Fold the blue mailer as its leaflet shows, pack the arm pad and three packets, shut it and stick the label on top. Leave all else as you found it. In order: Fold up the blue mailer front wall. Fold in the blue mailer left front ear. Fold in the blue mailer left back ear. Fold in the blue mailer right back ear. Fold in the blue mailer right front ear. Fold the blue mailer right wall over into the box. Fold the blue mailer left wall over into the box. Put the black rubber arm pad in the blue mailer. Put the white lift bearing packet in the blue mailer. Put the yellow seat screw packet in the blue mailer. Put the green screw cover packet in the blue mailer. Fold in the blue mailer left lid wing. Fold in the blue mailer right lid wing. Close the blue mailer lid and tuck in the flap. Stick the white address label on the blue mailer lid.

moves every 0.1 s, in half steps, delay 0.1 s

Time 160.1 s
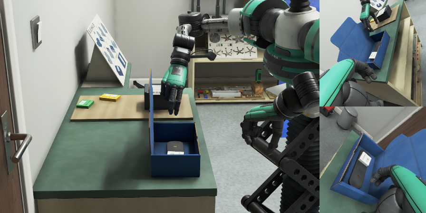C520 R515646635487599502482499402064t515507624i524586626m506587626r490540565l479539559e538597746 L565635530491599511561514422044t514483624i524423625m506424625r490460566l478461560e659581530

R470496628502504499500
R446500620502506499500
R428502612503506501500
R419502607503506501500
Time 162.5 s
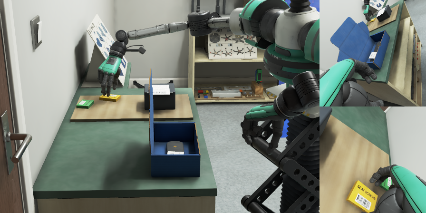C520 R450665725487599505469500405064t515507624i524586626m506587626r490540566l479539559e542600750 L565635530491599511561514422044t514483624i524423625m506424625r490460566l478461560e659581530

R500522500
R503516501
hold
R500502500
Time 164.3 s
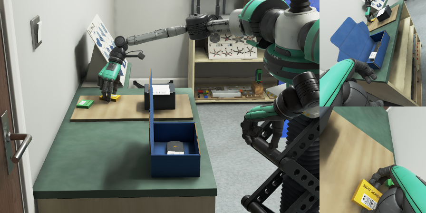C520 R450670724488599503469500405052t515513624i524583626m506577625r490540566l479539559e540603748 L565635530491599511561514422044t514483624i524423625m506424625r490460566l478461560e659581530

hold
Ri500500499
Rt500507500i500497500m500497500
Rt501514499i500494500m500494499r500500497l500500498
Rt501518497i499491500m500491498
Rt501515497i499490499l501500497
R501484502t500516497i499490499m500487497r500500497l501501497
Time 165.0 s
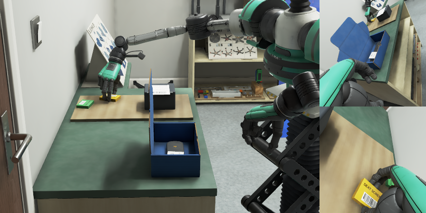C520 R450670724488599503469500405046t516518624i523580625m506578626r490540563l479539558e540603748 L565635530491599511561514422044t514483624i524423625m506424625r490460566l478461560e659581530

R501452502m500486496
R503416497i500493499r500500497l500500498
R510388487t500517497i500494499m499487497r500500497l500500498
R529398465500498500500e528460534
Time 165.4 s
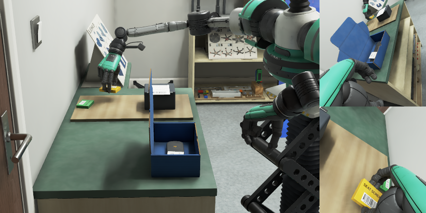C520 R450657724488599504469500405045t516517624i523577625m507576625r491540560l479539555e542599751 L565635530491599511561514422044t514483624i524423625m506424625r490460566l478461560e659581530

R558440434500496500500m499488497r499501497l500501498e543470543
R579476411
R586492402499496498500
R585496400499494498500t499518497r500501499l500501499
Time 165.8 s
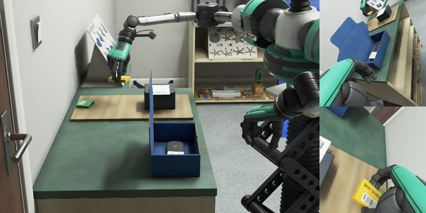C520 R466645707488599504471501404045t516517624i524577625m506576626r490541557l479540552e553592761 L565635530491599511561514422044t514483624i524423625m506424625r490460566l478461560e659581530

R585498400497494499500
R588498401497494499500
R588498401i500495500r500501499l500501499
R588498401499496498500
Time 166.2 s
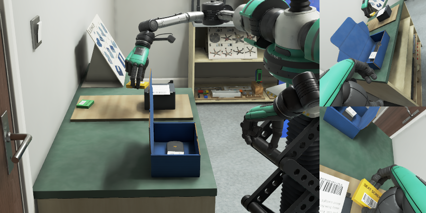C520 R486645685488599504475500403045t515517624i524577625m506576626r490542556l478541551e557592764 L565635530491599511561514422044t514483624i524423625m506424625r490460566l478461560e659581530

R588498401499494498500
R588498401500494500500
R585498400498494501500e470500479
R577498395497494499500
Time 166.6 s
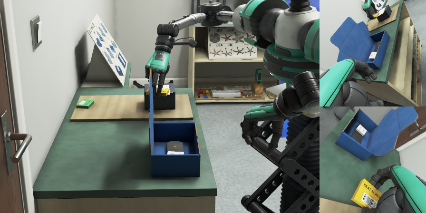C520 R503645667488599503478501402045t515517624i524577626m506576626r490542556l478542551e555593763 L565635530491599511561514422044t514483624i524423625m506424625r490460566l478461560e659581530

R559498387499494498500
R536502378499494498500
R514502372500494500500
R500502369500494500500e423512386
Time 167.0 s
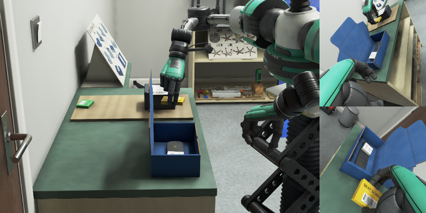C520 R514645642488599503483501401045t515517624i524577626m506576626r490542556l478542551e541595750 L565635530491599511561514422044t514483624i524423625m506424625r490460566l478461560e659581530

R496502368498494501500e436506379
R498514374498494501500e451508386
R497532383498494501500
R497556409
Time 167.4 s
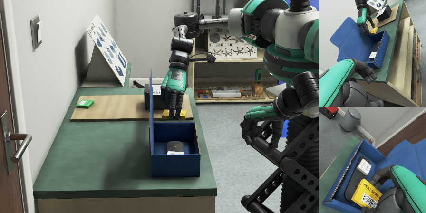C520 R515647614489599502487501401045t515517624i524577626m506576626r490542556l478542551e527597724 L565635530491599511561514422044t514483624i524423625m506424625r490460566l478461560e659581530

R497584449499498503500
R497588482
R497572497
R497546499498500501500
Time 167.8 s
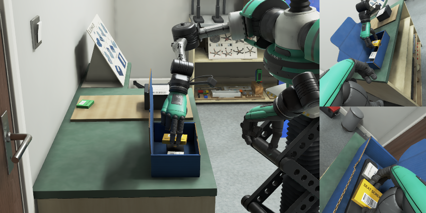C520 R515664603488599502489501401045t515517624i524577626m506576626r490542556l478542551e525605711 L565635530491599511561514422044t514483624i524423625m506424625r490460566l478461560e659581530

hold
R498504501
hold
hold
Rt500509499i500497500m500494499
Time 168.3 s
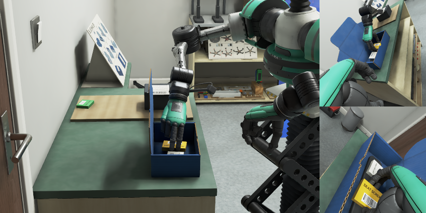C520 R515668603488599501489500401045t515517624i524577626m506576626r490542556l478542551e526608710 L565635530491599511561514422044t514483624i524423625m506424625r490460566l478461560e659581530

R499502503t500499500i500499500m500499500
Ri500501500m500501500
Rt500499500i500502500m500502500
R500502500t500499500i500503500m500502500
R500496500t500498500i500504500m500503500
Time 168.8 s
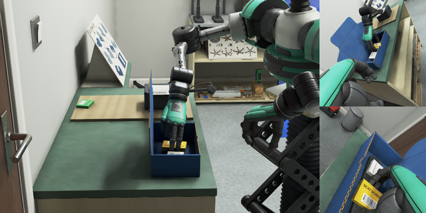C520 R514668603488599501489500401049t515514625i524578626m506578626r490542556l478542551e526608710 L565635530491599511561514422044t514483624i524423625m506424625r490460566l478461560e659581530

R501470504t500492500i500510500m500508500r500500503l501498502e495480504
R503436512t500488500i500514500m500513500r500499504l500499503e494466513
R504412533501500502500t500485500i500514500m500515500r500498507l501498506e497456537
R503406557501500504500t500490500i500508500l500499504
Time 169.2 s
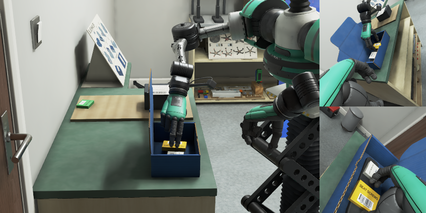C520 R515659605487599501489500401069t515505625i524590626m506589626r490542559l478541553e525602715 L565635530491599511561514422044t514483624i524423625m506424625r490460566l478461560e659581530

R498432589500502506500r500500504
R493464614501502508500r500500502l500500502
R492482628504502509500r500500502
R490486628504502509500r500500502
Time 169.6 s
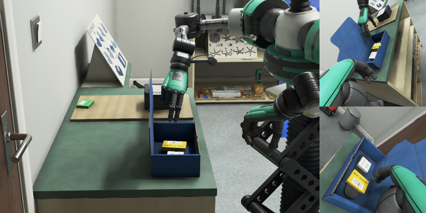C520 R514647622482598502488499401083t515498625i524596626m506596626r490541564l478540557e529597730 L565635530491599511561514422044t514483624i524423625m506424625r490460566l478461560e659581530

R482488625504502509500r500500502l500500501e571480605
R470492621504502511500e575478593
R446494609504502511500e566484571
R422498597504504511500l501500501e551492549
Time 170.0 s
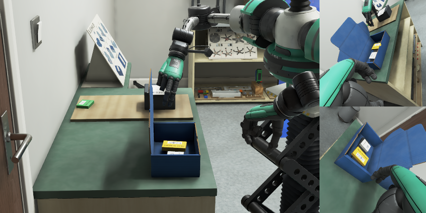C520 R507644652473596504486500401083t515498625i524596626m506596626r490541566l478540559e547593757 L565635530491599511561514422044t514483624i524423625m506424625r490460566l478461560e659581530

R408498588503504512500e535492529
R404500583503502512500
R401498582503502512500l500499500
R401500582503502512500
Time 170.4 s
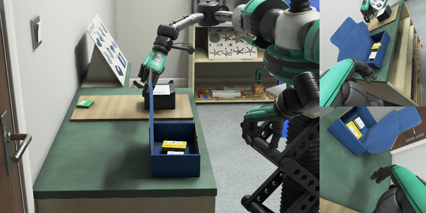C520 R489644669466594506484500401083t515498625i524596626m506596626r490541566l479540559e552592761 L565635530491599511561514422044t514483624i524423625m506424625r490460566l478461560e659581530

R403504581503504512500
R401508577503504512500
R400520569503502512500
R398534564504502511500
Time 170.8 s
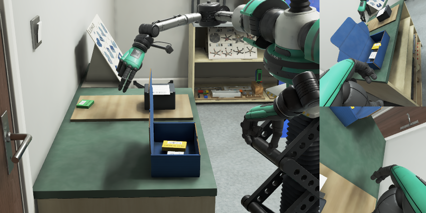C520 R464645688458590508482500402083t515498625i524596626m506596626r490541566l479539559e551593760 L565635530491599511561514422044t514483624i524423625m506424625r490460566l478461560e659581530

R398544557503504514500
R398548553503504514500e458520458
R406548550503502512500
R414542544503502512500
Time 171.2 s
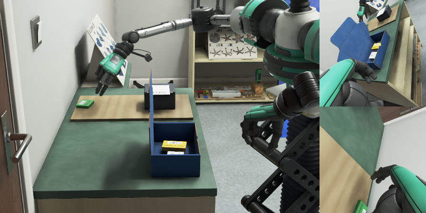C520 R441654700450586510480500402083t515498625i524596626m506596626r490541566l479539559e542598751 L565635530491599511561514422044t514483624i524423625m506424625r490460566l478461560e659581530

R432538535504502509500
R450526526503502507500
R475514512
hold
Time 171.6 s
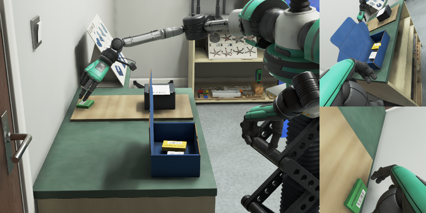C520 R427661707446583512479500402083t515498625i524596626m506596626r490541566l479539559e536603742 L565635530491599511561514422044t514483624i524423625m506424625r490460566l478461560e659581530

R499498498
hold
hold
hold
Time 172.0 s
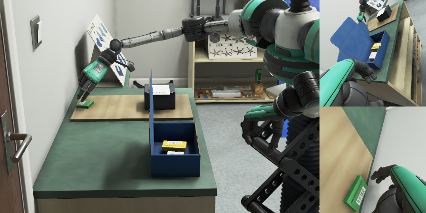C520 R427662707445583512479500402083t515498625i524596626m506596626r490541566l479539559e536603741 L565635530491599511561514422044t514483624i524423625m506424625r490460566l478461560e659581530

hold
Ri499501500m500499499
Rt500498500i497503500m499484496
Rt500494499i494506499m499462483
Rt500492498i493508498m500452461
Rt500492498i494506498m501466456
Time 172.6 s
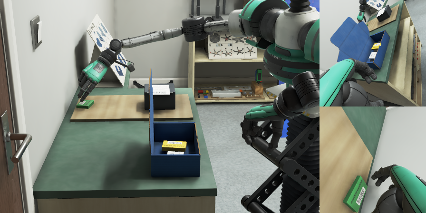C520 R427661707445583512479500402078t515495625i521599625m505578621r490541566l479539559e536603741 L565635530491599511561514422044t514483624i524423625m506424625r490460566l478461560e659581530

Ri497504499m501485471
hold
Rm500499494
hold
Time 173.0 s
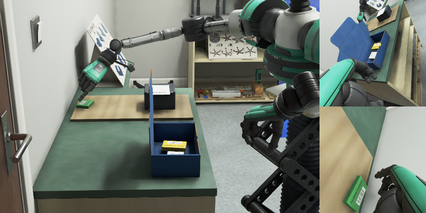C520 R427661707445583512479500402072t515488623i515606624m506544579r490541566l479539559e536603741 L565635530491599511561514422044t514483624i524423625m506424625r490460566l478461560e659581530

hold
hold
hold
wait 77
R502518499t501509502i500497501
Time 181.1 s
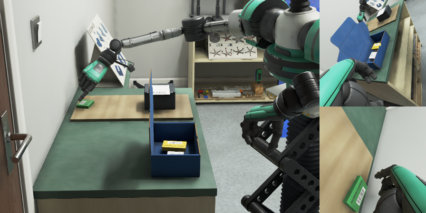C520 R427661707445583512479500402072t515488623i515606624m506544574r490541566l479539559e536603741 L565635530491599511561514422044t514483624i524423625m506424625r490460566l478461560e659581530

R504534499t500510502i499492502
R502536499t500508502i500498501
R500528500t500512501i500492502m500500498r500500498l500501499
R502522499t500502500i500496500m501500500r500499500l500500501
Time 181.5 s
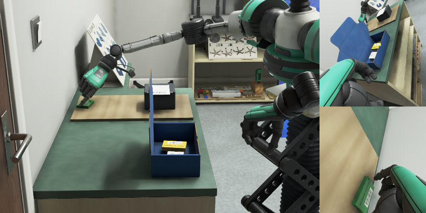C520 R427669706446583512479500402059t515498625i515601625m506544574r490541566l479539559e536607740 L565635530491599511561514422044t514483624i524423625m506424625r490460566l478461560e659581530

R500514500t500504501i500492502m500500499r500500499l501500500
R500508500t500496499i500501499m500500501r500500501l500500501
Rt500501500i500499500
Rt500509501i500493501m500500498r500500498l500500498
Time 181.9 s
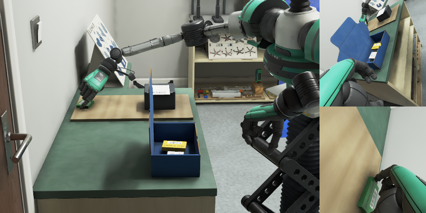C520 R427670706445583512479500402054t515500625i515595626m506544574r490540566l479539559e535608739 L565635530491599511561514422044t514483624i524423625m506424625r490460566l478461560e659581530

Rt501516501i501485502m500500497r500500497
Rt501517500i501484501m500500497l501501497
Rt502514499i502486500m500500497r500500497l501501497
R501500502t501512499i501487500m500500497r500500497
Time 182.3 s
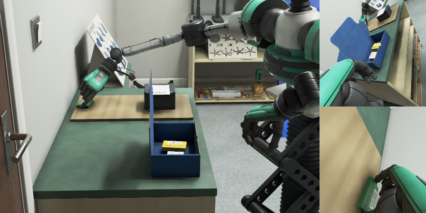C520 R427670706445583512479500402043t514509625i514589627m506544571r490540563l479540557e536608739 L565635530491599511561514422044t514483624i524423625m506424625r490460566l478461560e659581530

R504478500t501514499i501485500m500500497l500500498
R513454495t501515498i501484499m500500497r500500497l500500498
R532434483i501484499m500500497l500500498e525456548
R556426467t501516498i501484499m500500497r500501497l500501498e537448561
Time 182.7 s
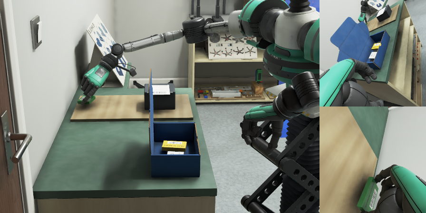C520 R431662705445583512479500402042t515509625i515588626m506544567r491540559l479540554e538602745 L565635530491599511561514422044t514483624i524423625m506424625r490460566l478461560e659581530

R581432455
R597444445m500501497r499501498l500501498
R601450441
R603454440499498498500
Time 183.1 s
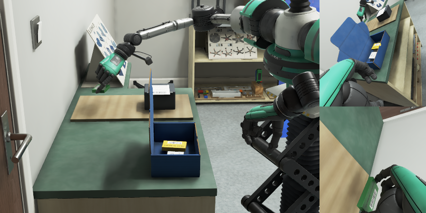C520 R451649694445582513479500402042t515509624i515588626m506545563r490541557l478541552e549594758 L565635530491599511561514422044t514483624i524423625m506424625r490460566l478461560e659581530

R603466434t500516499r500501499l500501499
R603478428499496498500
R603490423
R602496421499496498500
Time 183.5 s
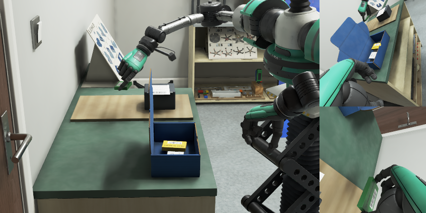C520 R471644682445583511480500402042t514509624i515588626m506545563r490542556l478542551e554592763 L565635530491599511561514422044t514483624i524423625m506424625r490460566l478461560e659581530

R600498422499496498500
R601500424500496500500
R600498422500494500500e479502485
R600498420e466506473
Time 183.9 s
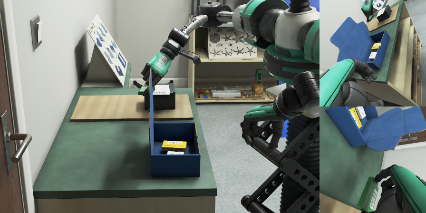C520 R493643665444583510483500401042t514509624i515588626m506545563r490542556l478542551e555593763 L565635530491599511561514422044t514483624i524423625m506424625r490460566l478461560e659581530

R588500412499496498500e445512453
R572506399499496498500e425520429
R545508386502496499500
R523510377500496500500
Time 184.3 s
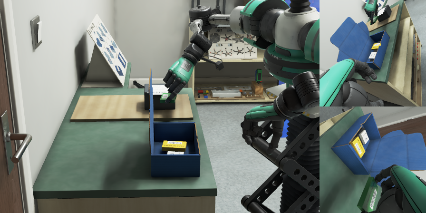C520 R512644642444583508487500401042t514509624i515588626m506545563r490542556l478542551e538597746 L565635530491599511561514422044t514483624i524423625m506424625r490460566l478461560e659581530

R512512373
R512514373500498500500e445522369
R510524378500496500500e464520375
R506538390e480526390
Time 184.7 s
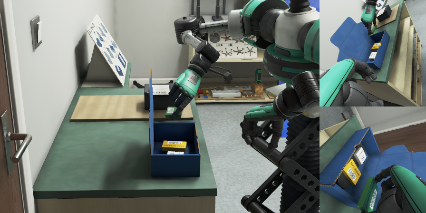C520 R515648614445583507488501401042t514509624i515588626m506545563r490542556l478542551e526603718 L565635530491599511561514422044t514483624i524423625m506424625r490460566l478461560e659581530

R501562425e496538424
R495580461e504540462
R492570486
R494552496
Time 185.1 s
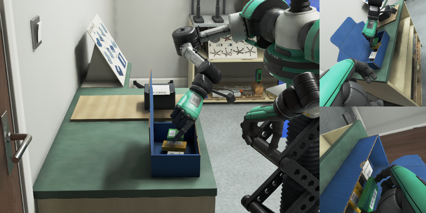C520 R515661603445583507489501401042t514509624i515588626m506545563r490542556l478542551e526608707 L565635530491599511561514422044t514483624i524423625m506424625r490460566l478461560e659581530

R496528500
R498510501
hold
hold
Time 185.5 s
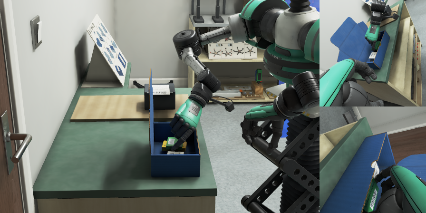C520 R515665602444583506489500401042t514509624i515588626m506545563r490542556l478542551e527612706 L565635530491599511561514422044t514483624i524423625m506424625r490460566l478461560e659581530

hold
hold
R499500503
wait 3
Rt501508500i501492500
Rt501500500i500499500
Rt500499500i500501500
Rt500498500i500501500
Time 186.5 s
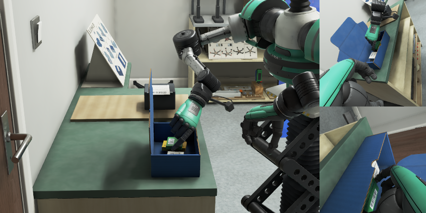C520 R515666602445583506489500401045t514507624i515590626m506545563r490542556l478542551e527612706 L565635530491599511561514422044t514483624i524423625m506424625r490460566l478461560e659581530

Rt500498500i500502500
Rt500497500i500502500
R500500500t500492500i500506500m500499504r500500503l500498503
Rm500498507r500499504l500499503
Rm500499509r500498508l501498506
Rl500499504
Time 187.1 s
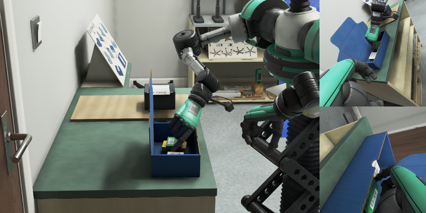C520 R514666602445583506489500401055t514500625i515596626m506543568r490541559l478541553e527612706 L565635530491599511561514422044t514483624i524423625m506424625r490460566l478461560e659581530

Rt501499500m500501504l500500503
R500500500m500500502r500500502l500500502
Rm500500502r500500502 L493502509498504501500
L481506523494510502500
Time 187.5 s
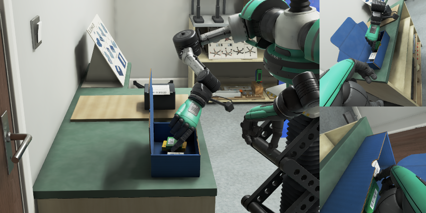C520 R514666602445583506489500401056t515498625i515596626m506543573r490540565l478540558e527612706 L565635530491599511561514422044t514483624i524423625m506424625r490460566l478461560e659582530

R505484502500498500500l501500501 L465510537491516504500
R510456505501496497500 L452514549490522506500
R515430516502492495500i501499500 L449516556488526507500
R521412531501488491500l500499501e493448542 L447516557486526508500
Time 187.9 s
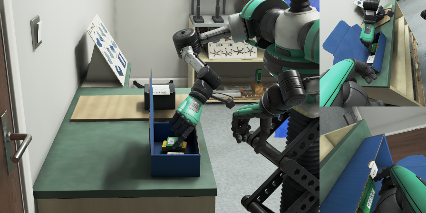C520 R516660603445584505491501400057t515498625i515597626m506543574r490540566l479540559e526608709 L556638539489599505549510413044t514483624i524423625m506424625r490460566l478461560e650594527

R520422561502484489500i500499500 L448516559486526508500
R514448591504480488500 L448518559486528508500
R508474613505478485500 L451516556487526505500
R505484618504478483500 L455512550489522504500
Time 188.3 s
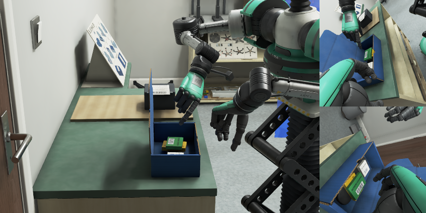C520 R520646615450587501503503400056t515498625i515595626m506543574r490540566l479539560e527600723 L546641549485599498532503405044t514483624i524423625m506424625r490460566l478461560e640605528

R495486618504476483500 L464512540491518506500
R481488615506474483500 L474508527493512505500
R461492608506474483500 L485504517495508504500
R439496601505474481500
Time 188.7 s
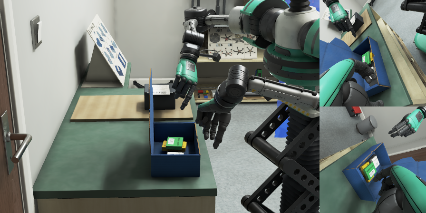C520 R517644643462593496524505403056t515498625i515595626m506543574r490540566l479539560e543594753 L537644558481598493518497402044t514483624i524423625m506424625r490460566l478461560e628612530

R428500595505474481500 L498500501500500500500
R428500590506476483500 L500500500
R438498578505478485500
R451498562504482488500e494494496
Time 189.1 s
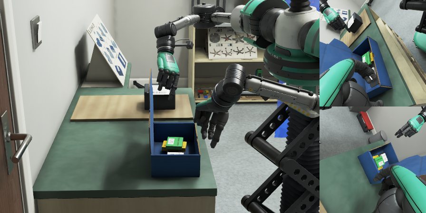C520 R503643663475597493542505409056t515498625i515595626m506543574r490540566l479539560e547593757 L536644559480598493517496402044t514483624i524423625m506424625r490460566l478461560e627612530

R469500540503488492500
hold
R497500503
hold
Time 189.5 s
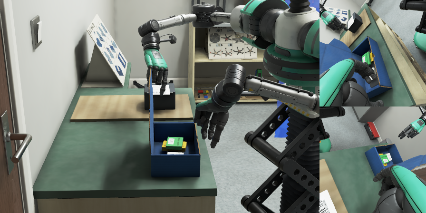C520 R497643670480598493549504413056t515498625i515595626m506543574r490540566l479539560e546593756 L536644559480598493517496402044t514483624i524423625m506424625r490460566l478461560e627612530

hold
R500494500e502504499 L500494500e501494502
R502478499e504508499 L500478500e498494507
R503462501e507504495 L502460499e497492514
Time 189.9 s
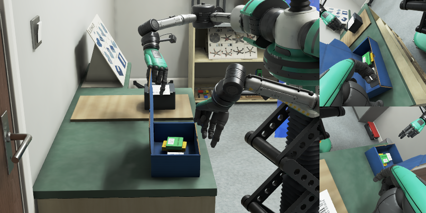C520 R497641670480598493549504413056t515498625i515595626m506543574r490540566l479539560e546593756 L536641559480598493517496402044t514483624i524423625m506424625r490460566l478461560e627611530

R503452501e506498493 L503452501e494486517
R501450502e505494491 L503450501e494480517
R500460500500500500500e505494490 L500460500500500500500e494480517
R499466498e506496487 L499468498e496478517
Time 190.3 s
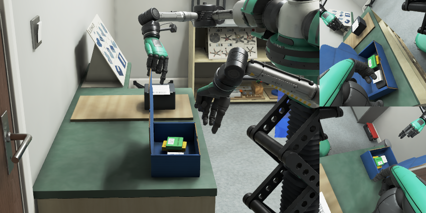C520 R498632670480598493549504413056t515498625i515595626m506543574r490540566l479539560e547593754 L537632559480598493517497402044t514483624i524423625m506424625r490460566l478461560e626609533

R497476499e507498484 L500478500e498480518
R500492500e505512485 Le497494514
Re501516491
R500504500
